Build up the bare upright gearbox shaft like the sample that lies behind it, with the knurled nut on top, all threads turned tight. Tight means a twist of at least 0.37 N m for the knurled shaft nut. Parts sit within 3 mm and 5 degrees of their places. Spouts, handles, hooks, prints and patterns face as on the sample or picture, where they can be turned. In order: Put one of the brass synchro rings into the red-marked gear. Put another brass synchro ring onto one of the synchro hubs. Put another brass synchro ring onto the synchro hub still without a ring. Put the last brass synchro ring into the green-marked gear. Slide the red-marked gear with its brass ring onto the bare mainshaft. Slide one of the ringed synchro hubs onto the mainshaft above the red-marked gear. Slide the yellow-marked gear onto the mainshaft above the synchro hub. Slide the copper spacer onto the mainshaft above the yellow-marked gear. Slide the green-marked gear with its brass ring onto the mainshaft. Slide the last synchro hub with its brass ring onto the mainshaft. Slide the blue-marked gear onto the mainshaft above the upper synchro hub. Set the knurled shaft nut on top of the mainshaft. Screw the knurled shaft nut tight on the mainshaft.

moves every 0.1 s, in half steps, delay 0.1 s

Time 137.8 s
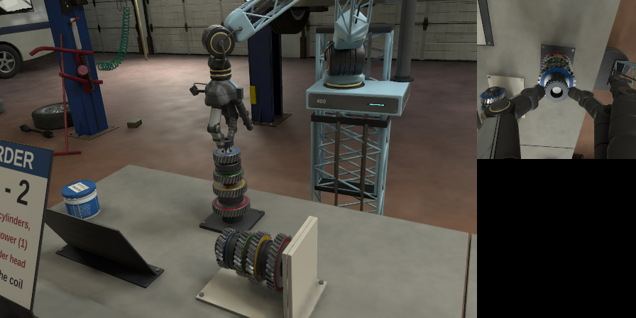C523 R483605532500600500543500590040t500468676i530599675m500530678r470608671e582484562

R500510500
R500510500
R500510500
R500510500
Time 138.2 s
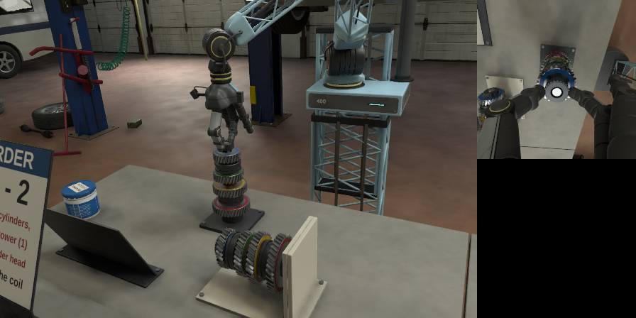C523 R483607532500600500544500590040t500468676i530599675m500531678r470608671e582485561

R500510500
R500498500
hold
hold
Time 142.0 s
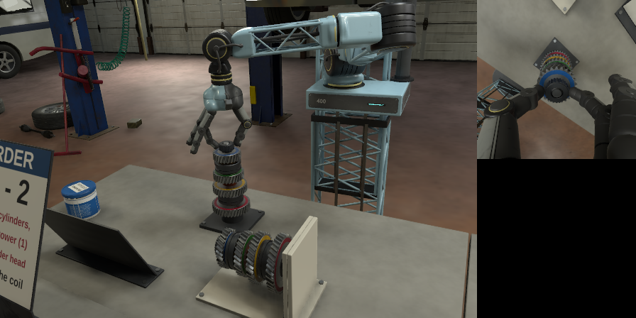C523 R483607532500600500401500484043t500466676i530599675m500532678r470608671e598534531

R502500501500444500500t500496500m500502500
R502500501500424500500t500495500i500510494m500505500r500507495
R500500500500412500500i500518489m500505500
R499500502500408500500i500518487r500513490
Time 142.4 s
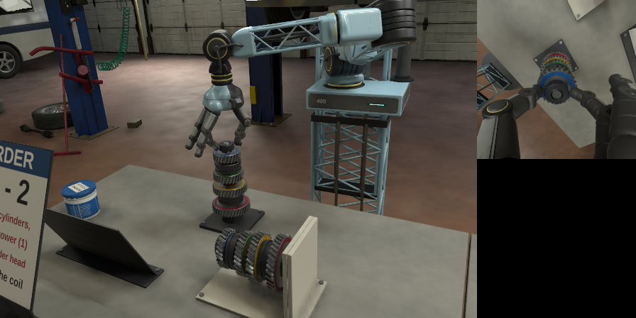C523 R483608532500600500413500452048t500463676i530601674m500535678r470609670e598531532

R499500502502410501500i500512491m500501500
R499500502502410501500i500509492r500509492
R500500500502410501500i500507495r500505495
R499498502501410498500r500504496e494468515
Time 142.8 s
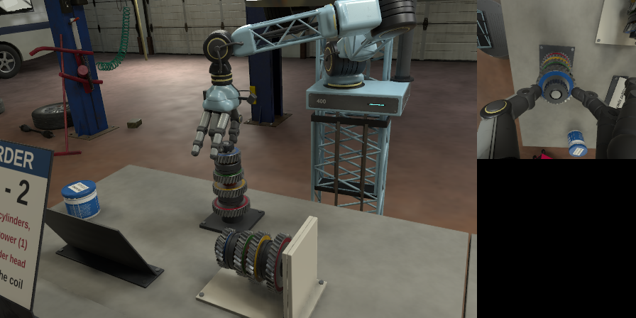C523 R483608532500600500459500409054t500461676i530620661m500538678r470621661e597523535

R500498500501410498500r500503497
R500498500500410500500r500503497
R500500500500410500500
R499500502500410500500r500503497
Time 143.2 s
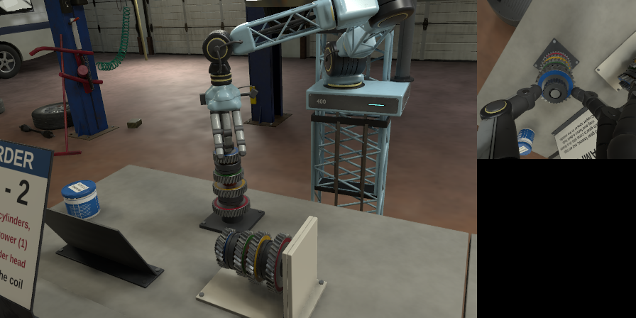C523 R483608532500600500523500403054t500461676i530624657m500538678r470619662e596516538

R498500499500408500500r500503497
R497498501502408501500r500503497
R499498502502406501500r500504496
R500500500500406500500
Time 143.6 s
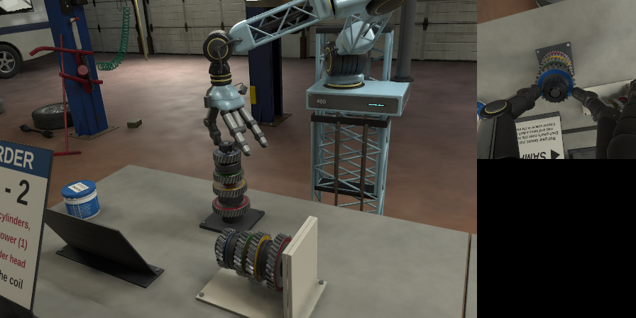C523 R483608532500600500577500436054t500461676i530624657m500538678r470616664e593507543

R500500500500406500500r500506495
R499500502500406500500
R500498500500406500500
R500498500500406500500r500505496
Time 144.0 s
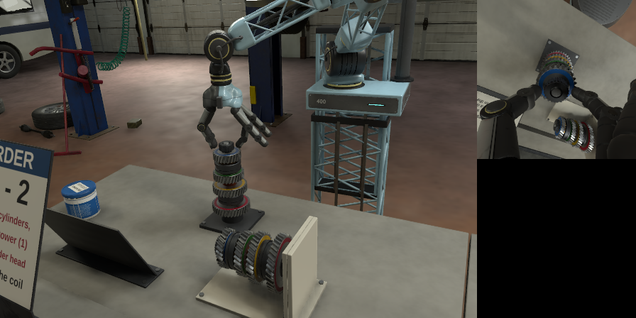C523 R483608532500600500600500498054t500461676i530624657m500538678r470617664e590499549

R500500500500404500500r500505496
R499500502500402500500r500505496
R500500500500402500500r500504496
R500498500500402500500
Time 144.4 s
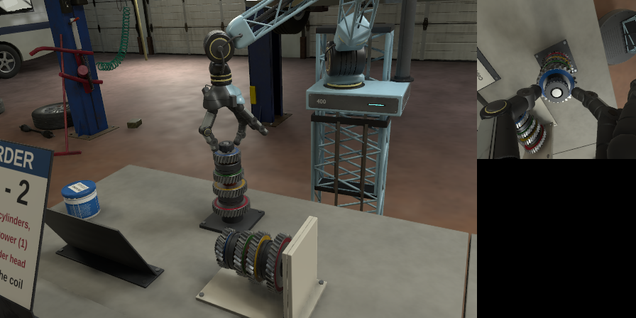C523 R483608532500600500578500562054t500461676i530624657m500538678r470622660e585491556

R502500501500402500500
R499500502502402501500
R499500502502402501500
R500500500500402500500
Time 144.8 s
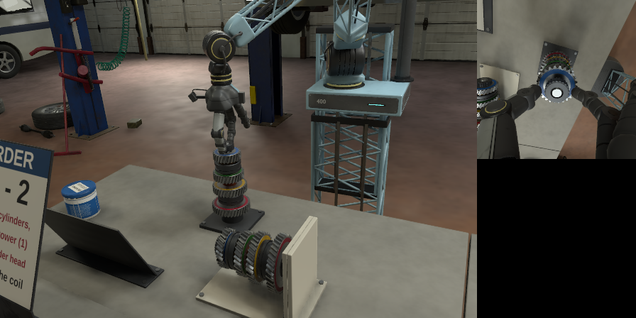C523 R483608532500600500519500598054t500461676i530624657m500538678r470624657e579484564

R500498500501402498500
R500498500501402498500
R500500500500408500500e481484522
R500500500500420500500e494494506
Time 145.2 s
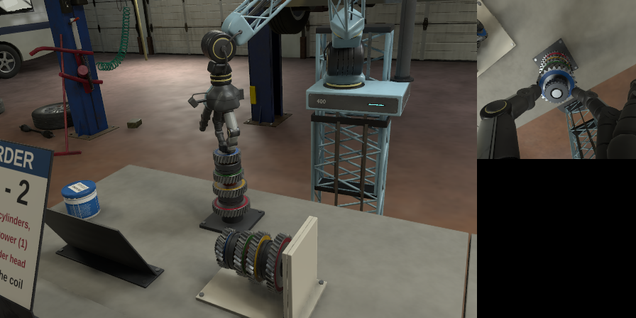C523 R483608532500600501451500587054t500461676i530624657m500538678r470624657e573478571

R502500501500440500500
R501500498500468500500
R499500502
hold
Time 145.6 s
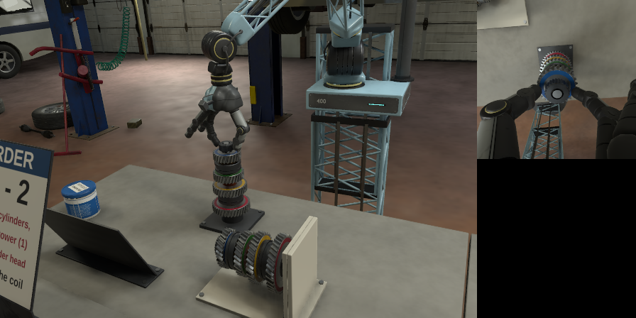C523 R483608532500600500419500558054t500461676i530624657m500538678r470624657e572477573

hold
hold
Rt500501500
R499502502t500504500m500496500
Rt500505500
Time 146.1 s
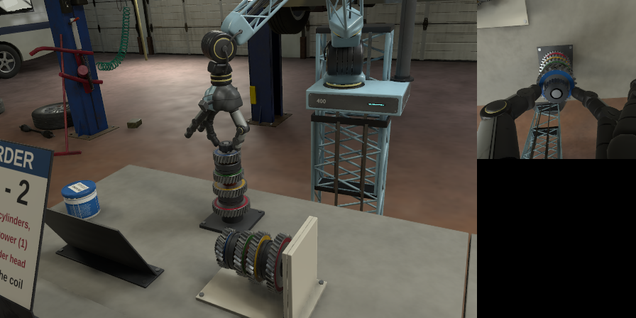C523 R483608532500600500419500558054t500461676i530624657m500538678r470624657e572477573

R500500500500504500500t500505500m500496500
R500500500500526500500t500505500m500496500
R500500500500552500500t500499500m500496500
R500500500500576500500t500499500m500496500
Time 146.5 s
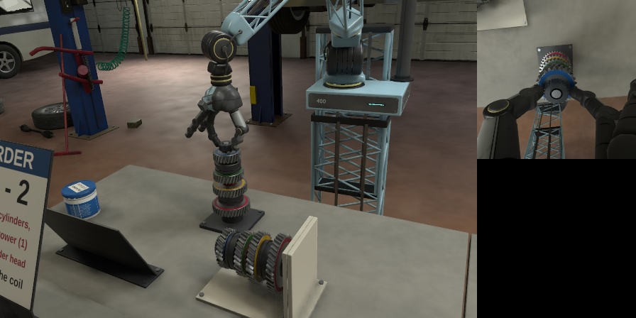C523 R483608532500600500423500564044t500465676i530624657m500533678r470624657e572477572

R500500500500590500500t500501500m500499500
R500500500500596500500t500507498i500497502m500492498r500497503e533530461
R503500499500598500500t500513497i500493506m500484495r500493506
R501500498499598502500t500515496i500492506m500480494r500493506
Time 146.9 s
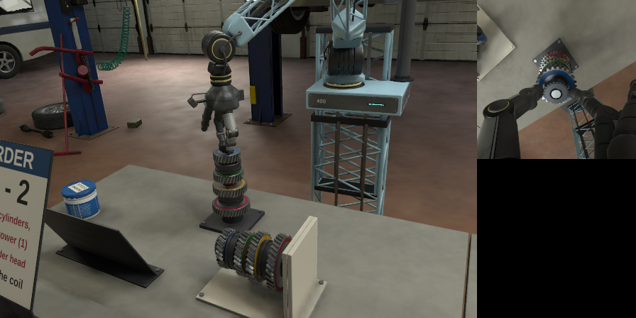C523 R483608533500600500472500596042t500466676i530623658m500531678r470624657e577482566

R500498500499600502500t500513497i500492506r500492506
R500498500500600500500t500513497i500492506m500479494r500492506
R501498498500598500500i500492505r500492506
R501498498500596500500i500492505r500492505
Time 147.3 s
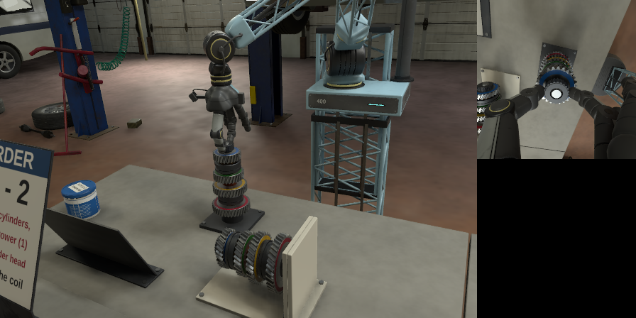C523 R483608533500600500541500591039t500467676i530614665m500530677r470615665e584489558

R503498499499596502500i500492505r500492505
R501498498497596501500t500513496i500492505r500492505
R501498498497594501500i500492505r500492505
R501498498500594500500i500492504r500493503
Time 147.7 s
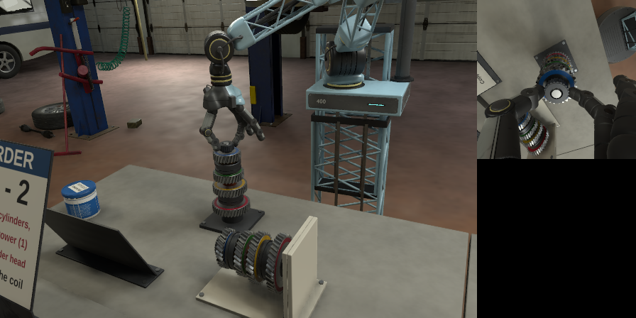C523 R483608533500600500590500544039t500467676i530604672m500530678r470605672e589497551

R501498498500594500500
R501498498500594500500
R501498498500594500500i500498501m500480494r500497501
R501498498500594500500
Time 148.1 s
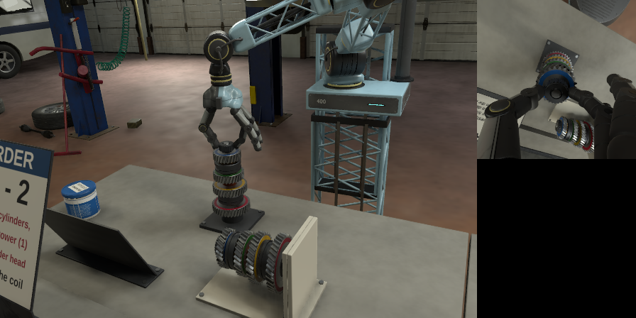C523 R483608533500600500598500479039t500467676i530596676m500530678r470598675e592505545

R501496498499594502500
R501496498499594502500
R501498498500592500500
R500498500500590500500
